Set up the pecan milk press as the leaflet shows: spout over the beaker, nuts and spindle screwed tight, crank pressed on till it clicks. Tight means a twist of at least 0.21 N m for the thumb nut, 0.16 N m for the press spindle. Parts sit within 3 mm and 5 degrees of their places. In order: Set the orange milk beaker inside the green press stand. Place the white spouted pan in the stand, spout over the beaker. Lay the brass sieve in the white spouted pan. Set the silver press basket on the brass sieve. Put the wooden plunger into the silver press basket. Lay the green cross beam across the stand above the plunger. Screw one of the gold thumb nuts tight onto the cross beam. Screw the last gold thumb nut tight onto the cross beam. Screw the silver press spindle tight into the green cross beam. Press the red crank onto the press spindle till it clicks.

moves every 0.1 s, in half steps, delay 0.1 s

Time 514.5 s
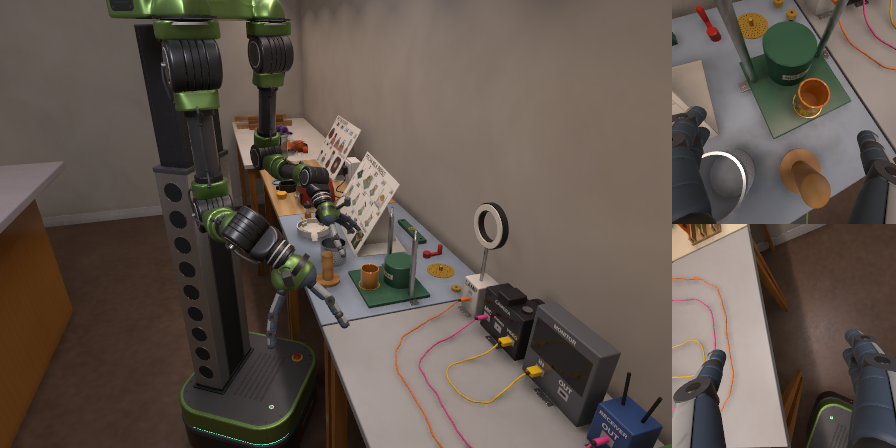C526 R484638413524586455403519484126t500425646i512574647m488574647e414615509 L509656540558580486476500403126t500588637i512414639m488413639e431613636

B501488500
B502475501
L498498494500500500500 B503462501
B503452501
B504445501
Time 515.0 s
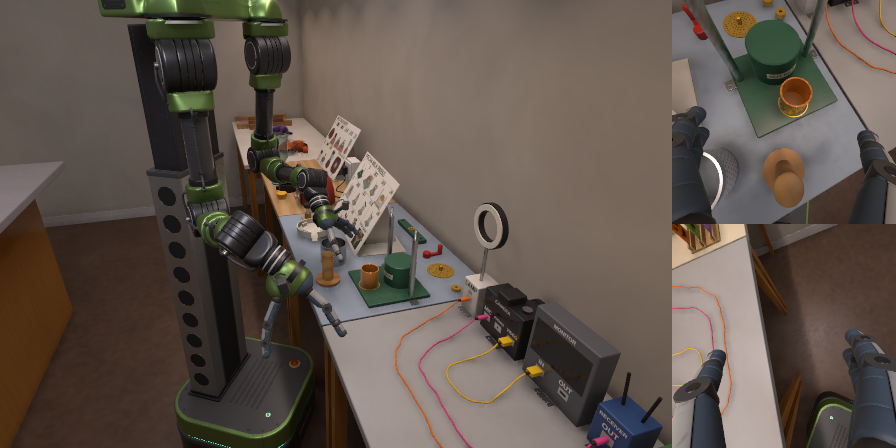C526 R481638400524586455403519484126t500425646i512574647m488574647e411615495 L506655527558580485476500403126t500588637i512414639m488413639e428613622

L497500497 B504442502
B504443502
B504448502
B503455501
B502465501
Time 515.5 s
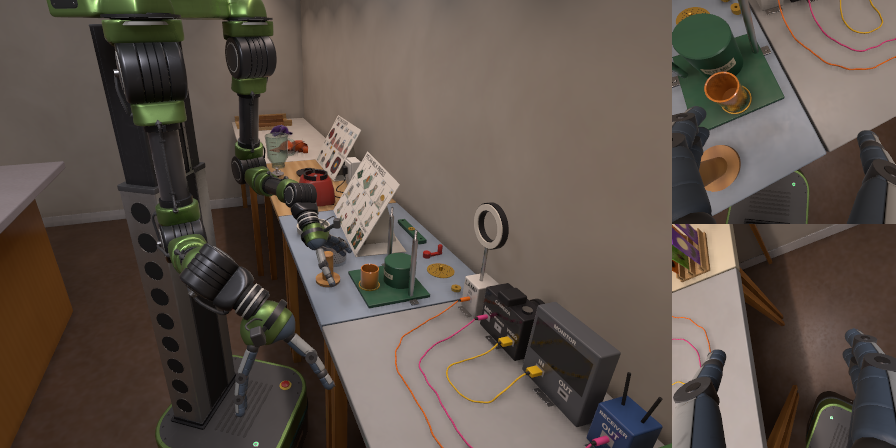C526 R476638370524586456403519484126t500425646i512574647m488574647e406615466 L500656498558580486477500403126t500588637i512414639m488413639e421613593

B502477501
B501490500
hold
hold
hold
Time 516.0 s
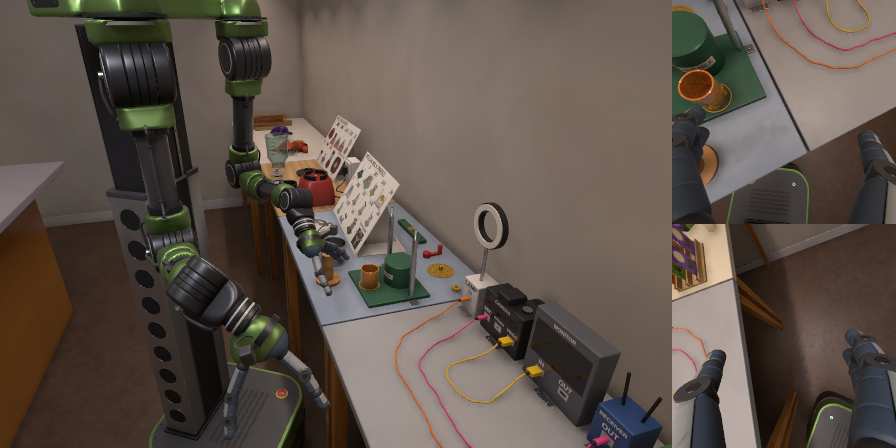C526 R475637366524586455403519483126t500425646i512574647m488574647e404615461 L499656493558580486477500403126t500588637i512414639m488413639e419613588

hold
hold
hold
hold
hold
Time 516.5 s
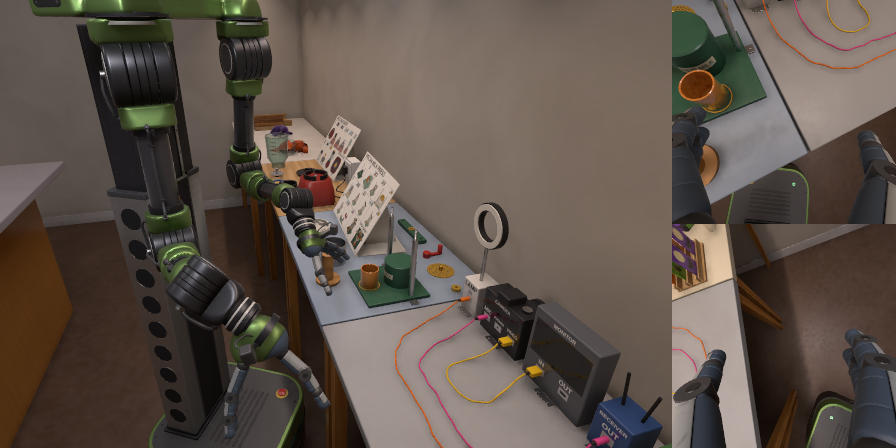C526 R475638365524586455403519484126t500425646i512574647m488574647e404615460 L499656492558580486477500403126t500588637i512414639m488413639e420613587

hold
L496486531501496502500
L494472560502492506500
L497462592502486512500
L502458612503480520500
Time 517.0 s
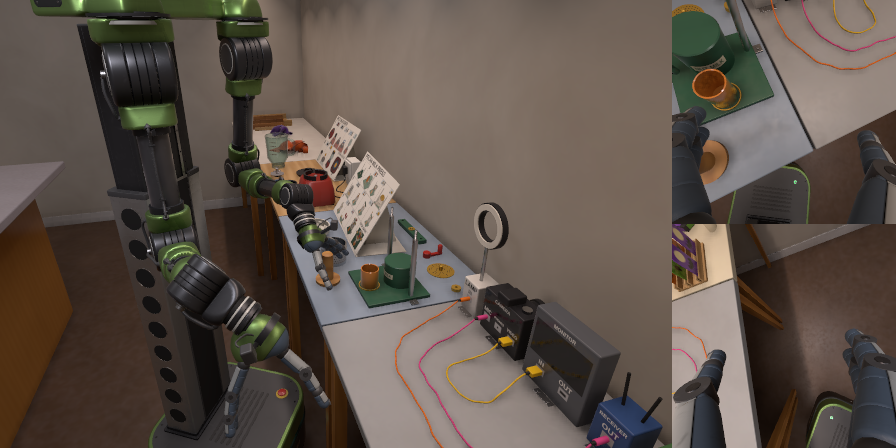C526 R475638365524586455403519483126t500425646i512574647m488574647e405615460 L498652500556582489480500402126t500588637i512414639m488413639e416611590

L511462626503476527500
L518466629503474533500
L525472629504474535500
L532478626503474537500
L535482623501472540500
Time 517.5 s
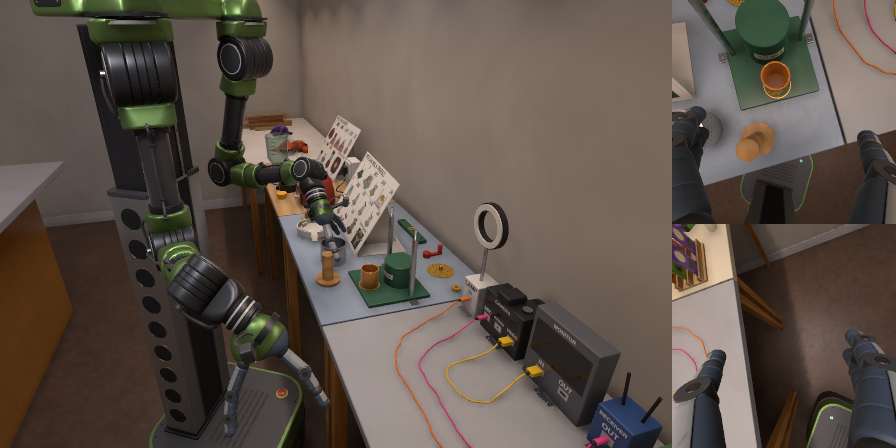C526 R475638365524586455403519483126t500425646i512574647m488574647e404615460 L502646525538592498498499400126t500588637i512414639m488413639e405610583

L540488624500472540500
L544490624499470539500
L547494627498470537500
L547496632498468535500
L544498635496466531500
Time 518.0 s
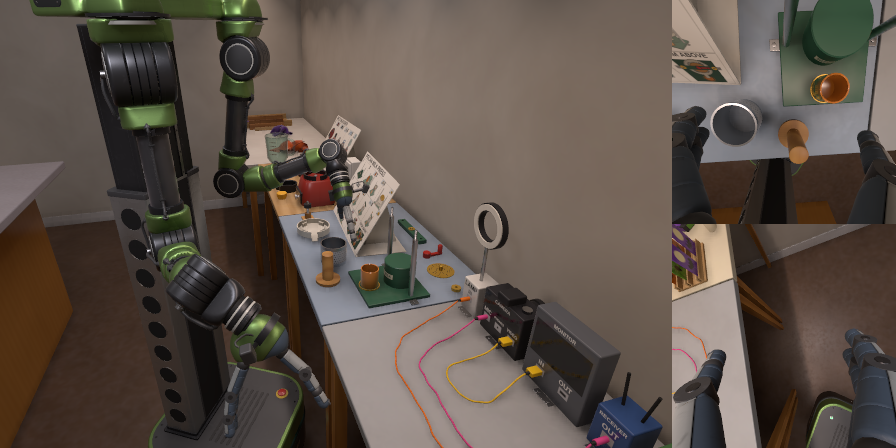C526 R475638365524586455403519483126t500425646i512574647m488574647e404615460 L510645550513599501518499402126t500588637i512414639m488413639e417614569

L536500638496466525500
L527504641496464518500
L510506643498464511500
L495510642499464504500
L475514638504466499500
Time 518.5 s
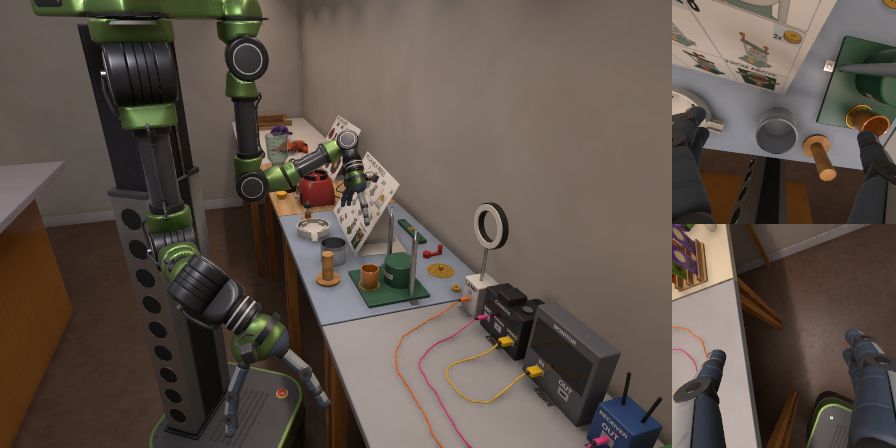C526 R475638365524586455403519483126t500425646i512574647m488574647e404615460 L514646581500600499544499410126t500588637i512414639m488413639e429615567

L458518632506466494500
L435520621509468490500
L418522610511468488500
L403526598512468487500
L394528589512468487500
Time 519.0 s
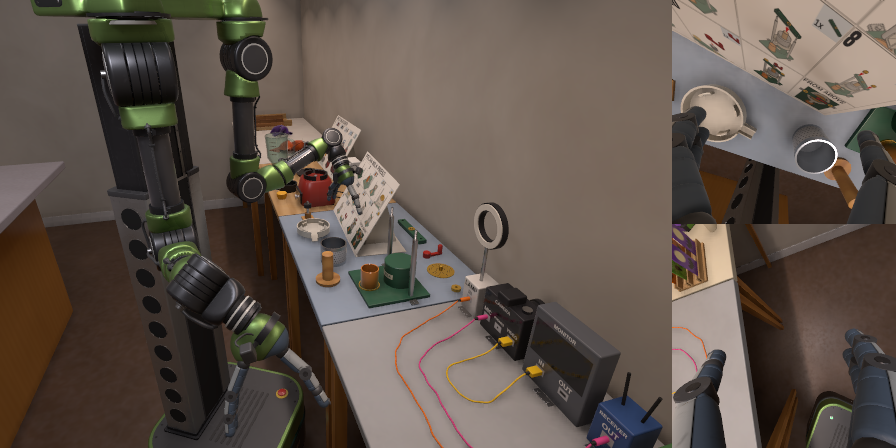C526 R475638365524586455403519483126t500425646i512574647m488574647e404615460 L502649603507600503561499421126t500588637i512414639m488413639e424615561

L389532582513470489500
L388536580514474491500
L395544575511476494500
L403552568508478497500
L425562552504482499500
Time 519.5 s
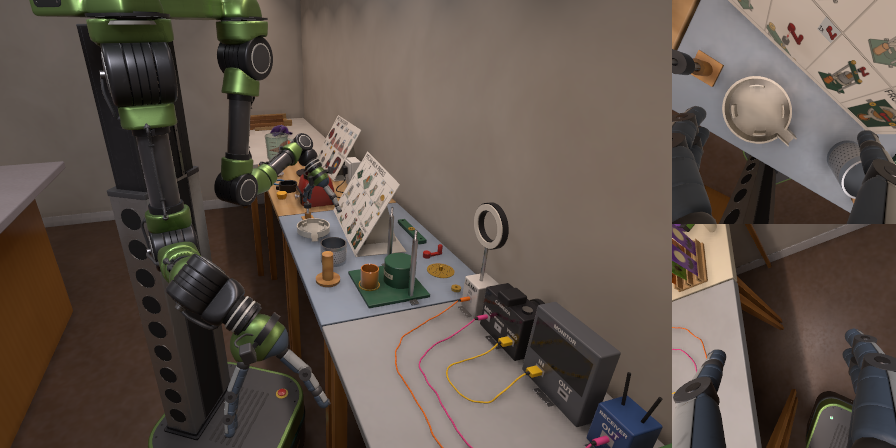C526 R475638365524586455403519483126t500425646i512574647m488574647e404615460 L479658619512598512575499434126t500588637i512414639m488413639e423612547

L447568536503488501500
L469562521501492502500
L484550510
L495534504
L498522501
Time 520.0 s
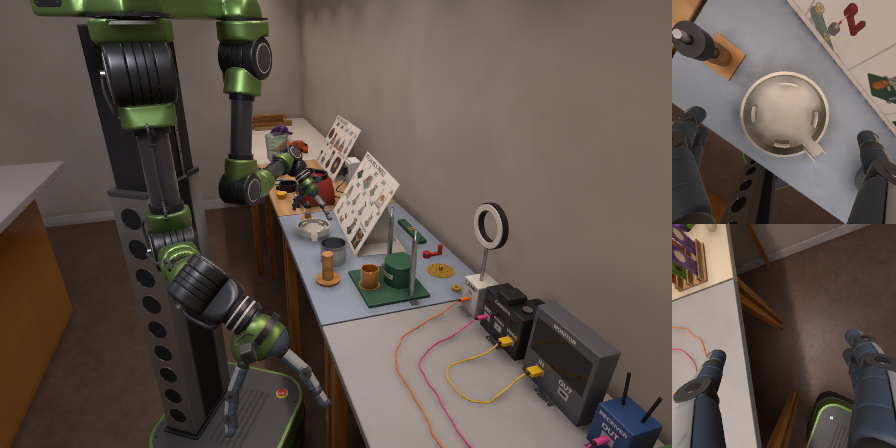C526 R475638365524586455403519483126t500425646i512574647m488574647e405615460 L474668623511599513578500438126t500588637i512414639m488413639e425612546

L498512501
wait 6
L500500500
hold
hold
hold
L501522497t500494504i500505503m500505504
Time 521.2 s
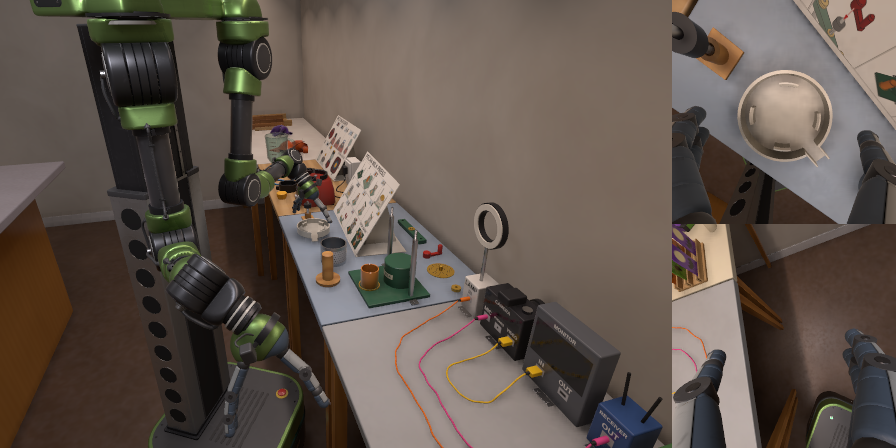C526 R475638365524586455403519483126t500425646i512574647m488574647e404615460 L474670623511599513578500438126t500588637i512414639m488413639e425612546

L503542497
L503554497t500494504i500504503m500506504
L502550499t500495503i500504502m500508504
L500538500t500495503i500504503m500508504
L498524501t500495503
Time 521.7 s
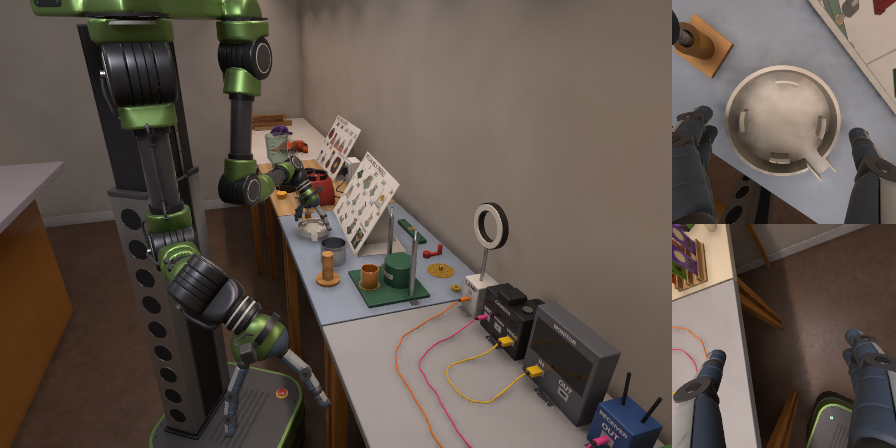C526 R475638365524586455403519483126t500425646i512574647m488574647e404615460 L475679622511599513578500438126t500580643i512420643m488422645e425612546

L498512501t500495502i500503502m500505502
Lt500494502i500505503m500505501
Lt500495501i500506503
Lt500499501i500505502m500501501
Li500506501
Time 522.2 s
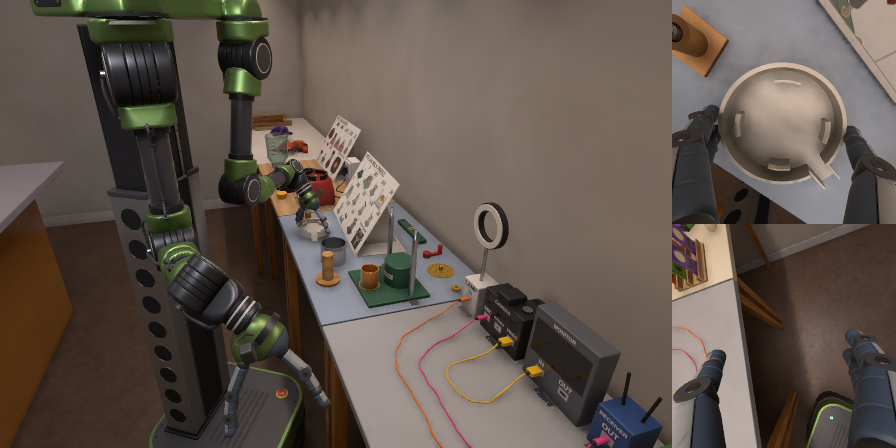C526 R475638365524586455403519483126t500425646i512574647m488574647e404615460 L475680622511599513578500438126t500574645i512427646m488427647e425612546

Lt500494502i500503501m500506502
Lt500481505i500510504m500516504
Lt500469506i500519506m500523505
Lt500467505i500524506m500526505
Lm500527505
L498484501
L500456500
L503420497
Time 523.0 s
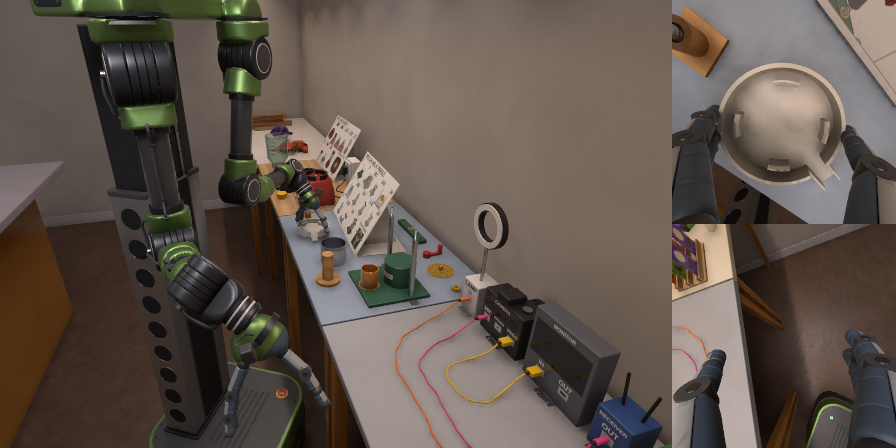C526 R475638365524586455403519483126t500425646i512574647m488574647e404616460 L475676622511599513578500438126t500571646i512427647m488428646e425612546

L508390493499500503500
L517372483
L529366473495500504500
L541370460493500505500
L556380448491500505500
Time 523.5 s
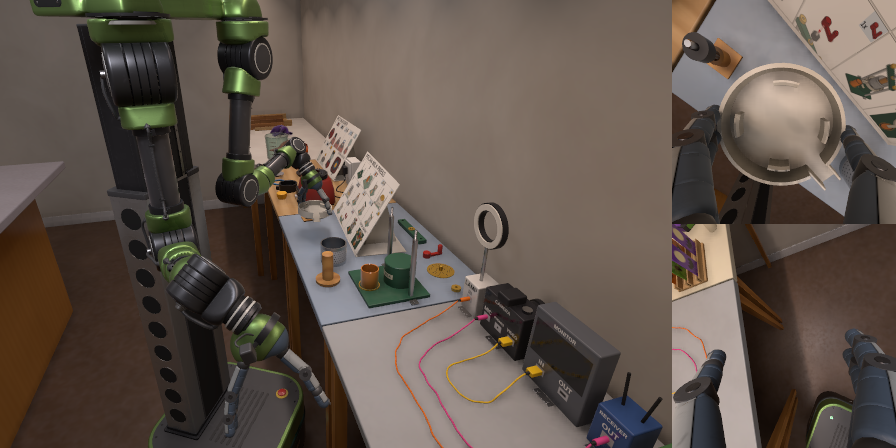C526 R475638365524586455403519483126t500425646i512574647m488574647e404615460 L479654618509599512578500438126t500571646i512427647m488428646e422612547

L569394437491502505500
L578408428491502505500
L588424418491500505500
L594436411491500505500
L596448406491500505500
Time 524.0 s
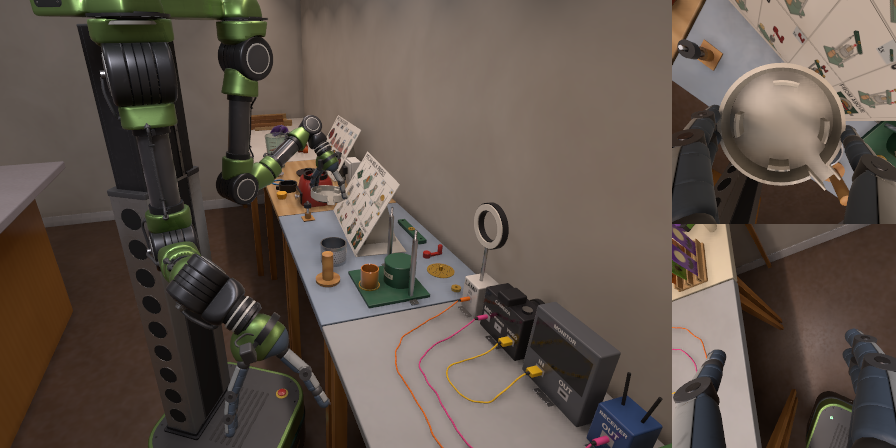C526 R475638365524586455403519483126t500425646i512574647m488574647e404615460 L497634601504600506578501438126t500571646i512427647m488428646e421614557

L599452403491500503500
L599456401492500503500
L596454400494500502500
L593452397
L588448396
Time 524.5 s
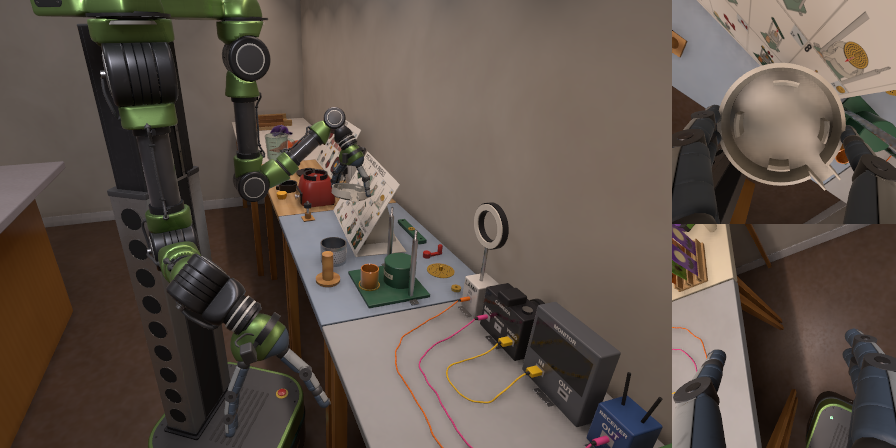C526 R475638365524586455403519483126t500425646i512574647m488574647e404615460 L517625581501600503578501438126t500571646i512427647m488428646e432616568

L583446394497506499500
L577444394499514498500
L569444397501526496500
L561444404502536495500
L551448412502544495500
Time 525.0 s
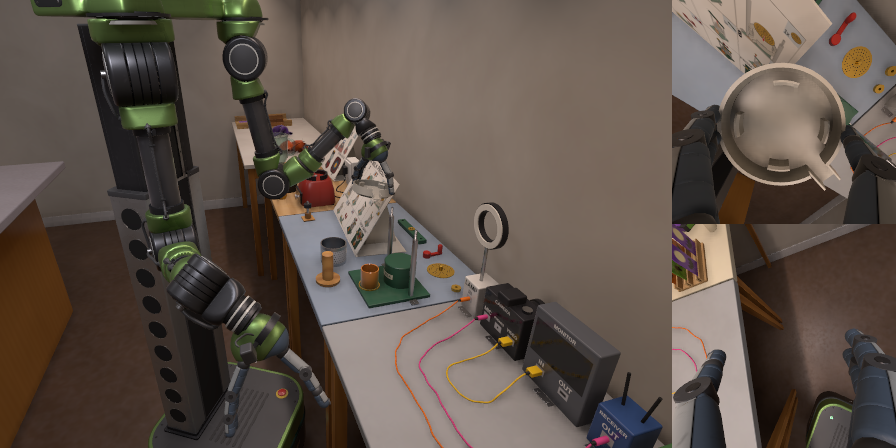C526 R475638365524586455403519483126t500425646i512574647m488574647e404615460 L531615562503600503570501429126t500571646i512427647m488428646e451614570

L544452421502548495500
L539458425502550493500
L536466428502550493500
L534480428502550493500
L533498431502550495500
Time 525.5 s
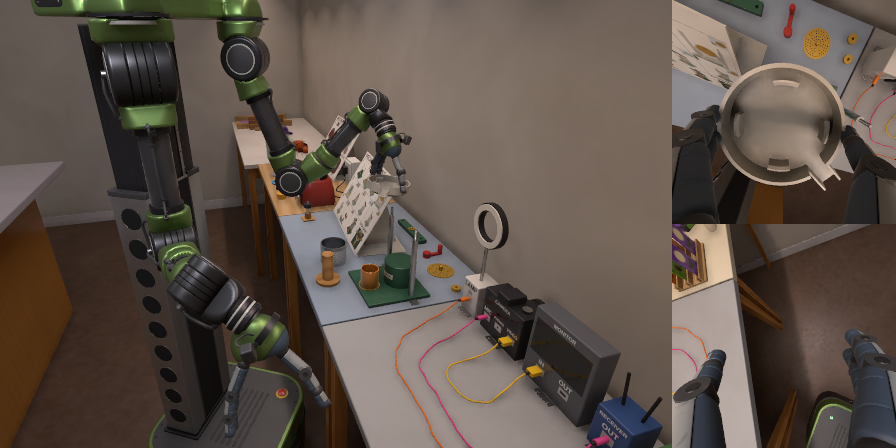C526 R475638365524586455403519483126t500425646i512574647m488574647e404615461 L541607545508600504539501408126t500571646i512427647m488428646e465610566

L530520436500550494500
L527540444500550494500
L522554454500550494500
L515566465500550494500
L511572473498550494500
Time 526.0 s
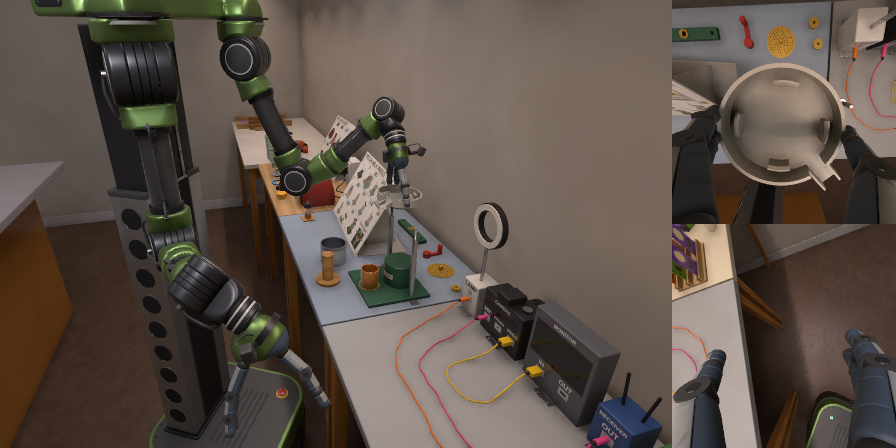C526 R475638365524586455403519483126t500425646i512574647m488574647e404615461 L546615535513599502508501400126t500571646i512427647m488428646e467609563

L508576480498548494500
L507580485498548494500
L504586488499548496500
L503590490499548496500t500470505m500528506
L501594496499546496500
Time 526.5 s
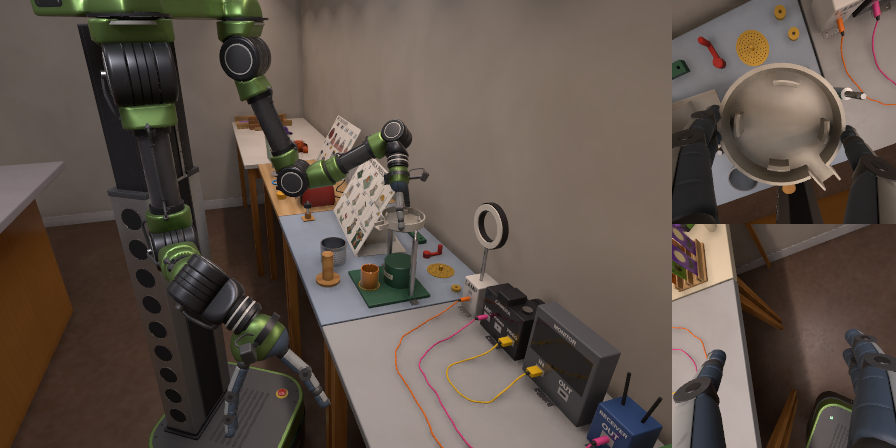C526 R475638365524586455403519483126t500425646i512574647m488574647e404615461 L548632531515599496474500404126t500571646i512427647m488428646e465610564

L499594498499542496500
L500592500499534498500
L498582501499524498500
L498564501500514500500
L498544501
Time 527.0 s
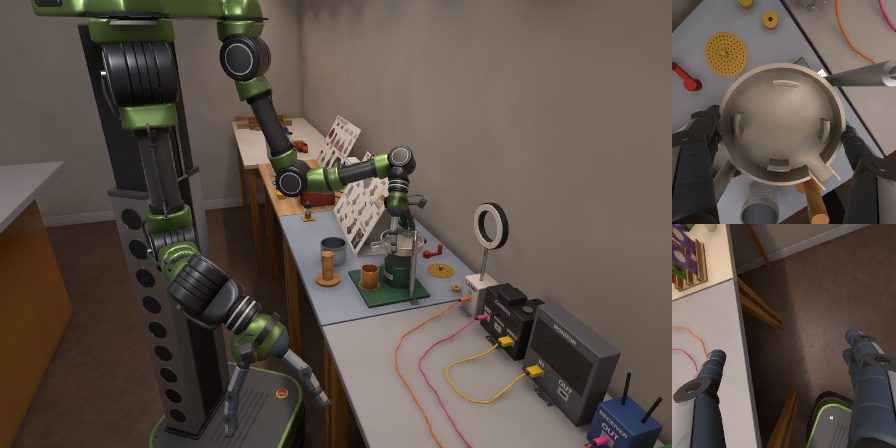C526 R475638365524586455403519483126t500425646i512574647m488574647e404615461 L548650530515599492452500412126t500571646i512427647m488428646e464610564

L498526501
L498514501
hold
hold
hold
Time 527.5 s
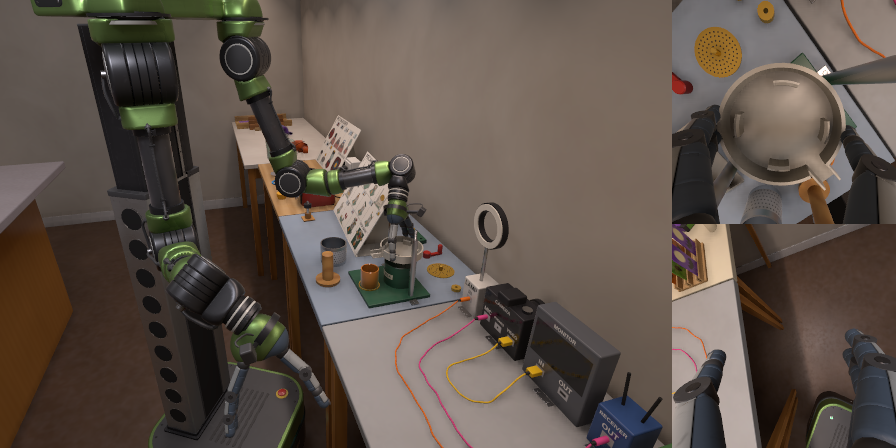C526 R475638365524586455403519483126t500425646i512574647m488574647e404615461 L548654530515599492452500413126t500571646i512427647m488428646e464610564

hold
L498506501497500497500
L496512499495500493500
L496520499495500493500
L496522499
L498522501
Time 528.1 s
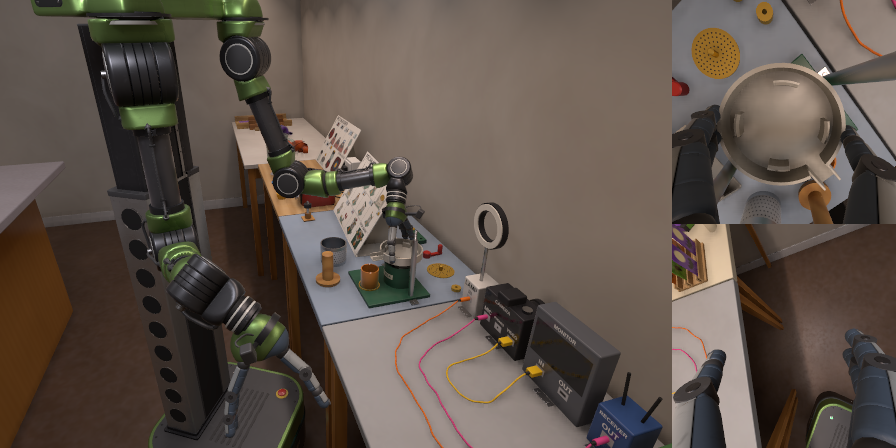C526 R475638365524586455403519483126t500425646i512574647m488574647e404615461 L548657530518598490452500413126t500571646i512427647m488428646e461611564

L498522501
L498520501
L498516501
L498510501
hold
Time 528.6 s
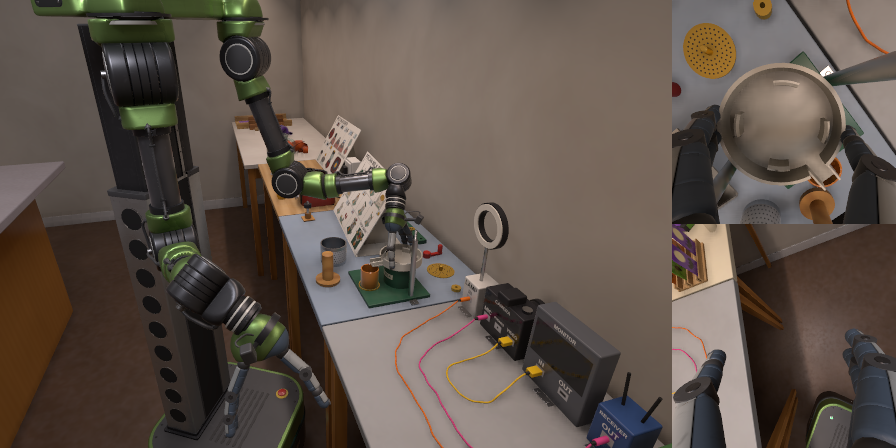C526 R475638365524586455403519483126t500425646i512574647m488574647e404615461 L548661530518598490451500413126t500571646i512427647m488428646e461611564

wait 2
Lt500485504i500512504m500514504
L499496503t500499500i500500501m500500501
L499478503t500501500i500498499m500499500
L499456503t500502501i500498499m500498500
L498438501t500503500i500497498m500498499
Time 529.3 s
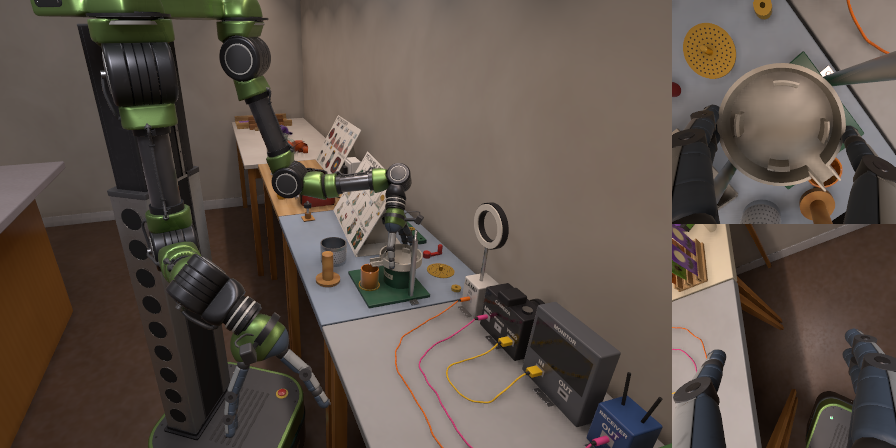C526 R475638365524586455403519483126t500425646i512574647m488574647e404616461 L548660530518598490452500413126t500573645i512425646m488425646e461611564

L496434501t500508497i500493496m500493497
L496452501t500508495m500493496
L498472501m500495497
Lt500503498i500499499
hold
